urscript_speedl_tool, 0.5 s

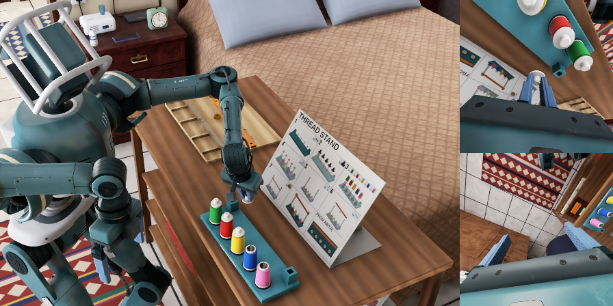R -222 851 782, 0 100 0, 43 0 90, 110. L 48 1083 1236, 18 94 30, -85 -1 53, 15. Base. Camera 1220, 0 60 80, 100 0 0

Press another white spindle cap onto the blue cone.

speedl(in_tool([0.000, 0.000, 0.000, 0.00, 0.00, 0.00]), a=5) # right
rq_move(0) # right
speedl(in_tool([0.182, -0.132, -0.090, -0.01, 0.01, -0.02]), a=5) # left
rq_move(255) # left
set_base([0.000, 0.000, 0.000])
